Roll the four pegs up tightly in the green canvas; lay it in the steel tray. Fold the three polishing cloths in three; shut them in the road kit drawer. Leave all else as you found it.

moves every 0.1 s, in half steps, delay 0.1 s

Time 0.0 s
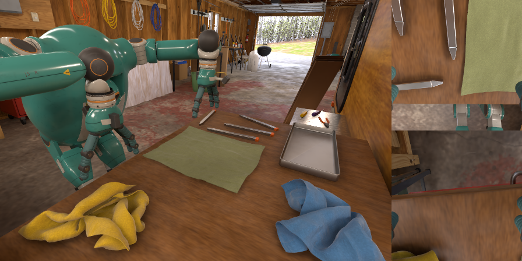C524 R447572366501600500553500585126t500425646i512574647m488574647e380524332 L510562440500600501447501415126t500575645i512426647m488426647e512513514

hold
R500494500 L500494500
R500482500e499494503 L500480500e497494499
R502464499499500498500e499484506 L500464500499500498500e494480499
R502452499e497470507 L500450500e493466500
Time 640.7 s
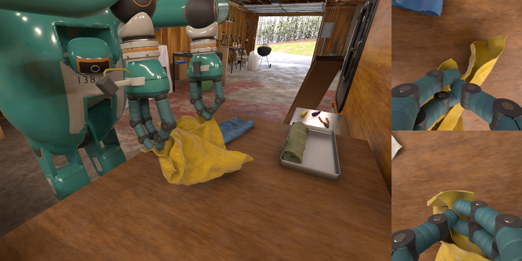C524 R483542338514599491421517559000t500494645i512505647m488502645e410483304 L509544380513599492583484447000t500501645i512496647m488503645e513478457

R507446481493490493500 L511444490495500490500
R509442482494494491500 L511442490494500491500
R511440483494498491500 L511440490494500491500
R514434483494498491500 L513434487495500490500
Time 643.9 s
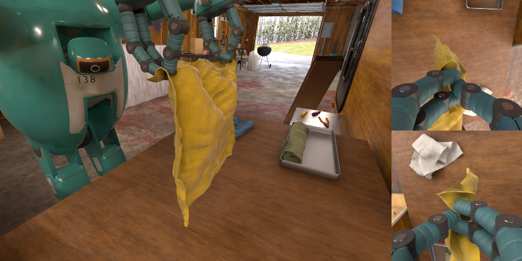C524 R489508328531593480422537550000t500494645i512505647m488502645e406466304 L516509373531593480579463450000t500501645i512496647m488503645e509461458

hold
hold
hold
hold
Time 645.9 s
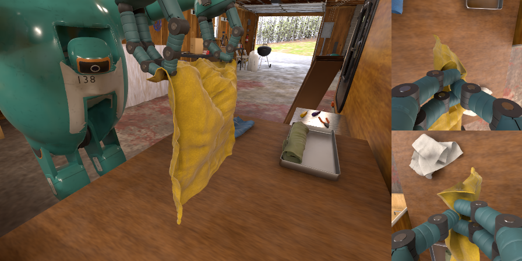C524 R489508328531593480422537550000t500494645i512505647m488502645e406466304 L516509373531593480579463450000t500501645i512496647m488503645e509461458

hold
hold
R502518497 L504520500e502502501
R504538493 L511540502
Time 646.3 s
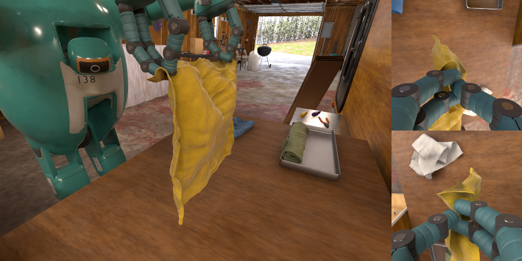C524 R489508328531593480422537550000t500494645i512505647m488502645e406466304 L516509373531593480579463450000t500501645i512496647m488503645e509461458

R504552490 L512552503
R502552494e493518493 L508552503
R492548502 L495548508
R479538510 L480538513
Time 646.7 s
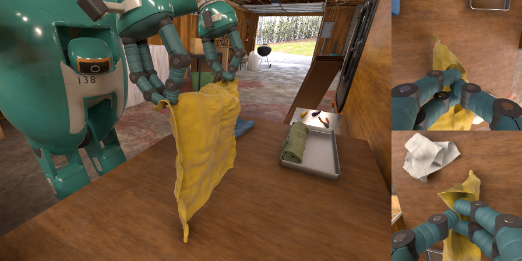C524 R490519326531593480422537550000t500494645i512505647m488502645e405471303 L518520374531593480579463450000t500501645i512496647m488503645e511465459

R467534519502500501500 L468532520502500501500
R461532525503500502500 L461530525
R461530525503500502500 L462532526502500504500
R463532524502500504500 L466534523
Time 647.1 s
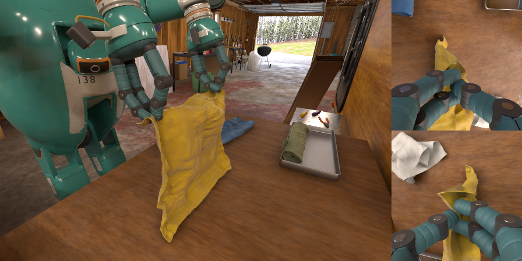C524 R482526330531593481421536550000t500494645i512505647m488502645e402474301 L511528378531593481579464450000t500501645i512496647m488503645e512468461

R467534522502500504500 L468534520502500504500
R468536520504500505500 L468536520504500505500
R468534520503500507500 L468536520504500505500
R468534520503500507500 L469536518504500505500
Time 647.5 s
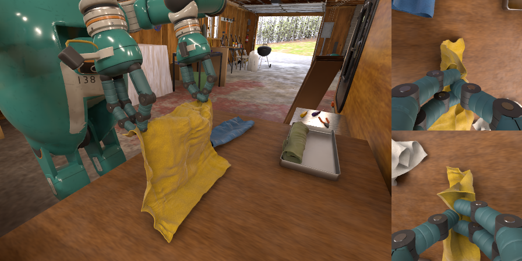C524 R475534335528595483420532551000t500494645i512505647m488502645e399477300 L504535383528595483580468449000t500501645i512496647m488503645e513472463

R470534521504500505500 L469536518503500507500
R469536518504500505500 L468536520503500507500
R469536518503500507500 L470534521505500508500
R468534520505500508500 L468534520505500508500
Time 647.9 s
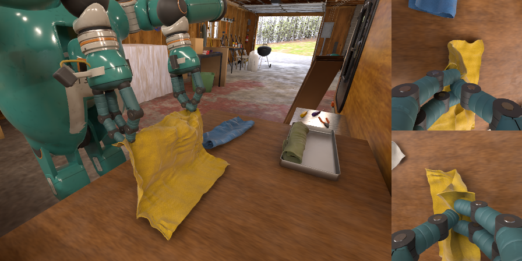C524 R468542339524596485419528552000t500494645i512505647m488502645e398480299 L497543387523596485581472449000t500501645i512496647m488503645e513476463

R467534522505498508500 L468534520504500505500e501512498
R467534522506500506500 L468534520504500505500e501512498
R468534520506500506500 L468534520505500508500e501516498
R468532520503500507500m500481489 L468534520505500508500
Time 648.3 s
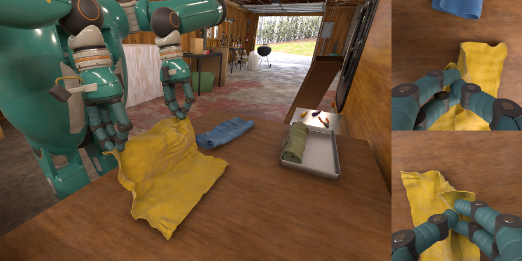C524 R461550344519598489418522553000t500494645i512505646m488502645e397484299 L490551392519597488582478448000t500501645i512496647m488503645e514479463

R468532520503500507500 L468534520505500508500
R467532522505500508500 L467534522505500508500
R467532522506500509500 L465532521505500508500
R467532522506500509500e499512502 L465532521505500508500
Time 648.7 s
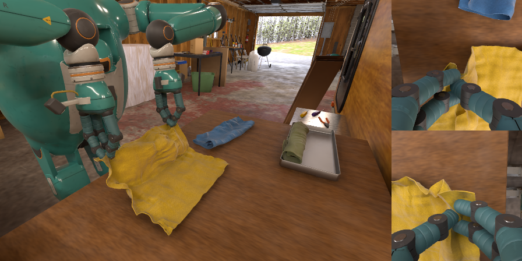C524 R454557349514599491417516553000t500494645i512505646m488501645e397488298 L483558397513599492584484447000t500501645i512496647m488503645e514484463

R464534522506500509500 L467532522506500509500
R464534522506500509500 L466534523506500509500
R462536523507500512500 L462536523507500512500
R461534525507498512500 L461536525507500512500
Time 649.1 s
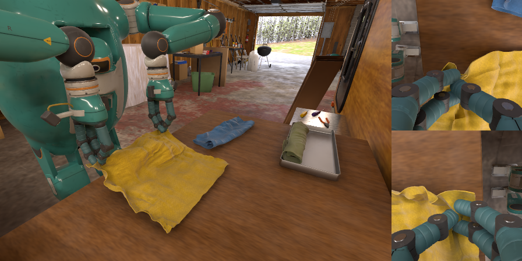C524 R447563353508600495416509554000t500494645i512505646m488501645e396491298 L476564401508600495584491447000t500501645i512496647m488503645e514489462

R464530522505498510500 L466530523505500510500
R474522519505500508500 L473524516505500508500
R486512510 L485512509504500505500
hold
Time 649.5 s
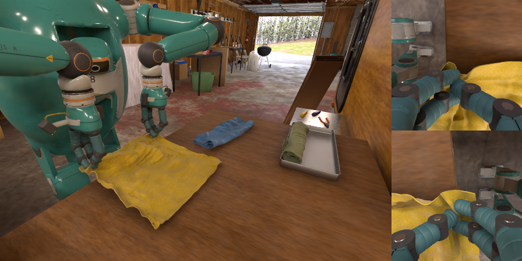C524 R439570358500600500415500553000t500494645i512505646m488501645e396496299 L468572406500600500585500447000t500501645i512496647m488503645e513495462

hold
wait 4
R501498498 L501500498
R506494494502500501500 L508494495
R514488490 L515488491501502503500
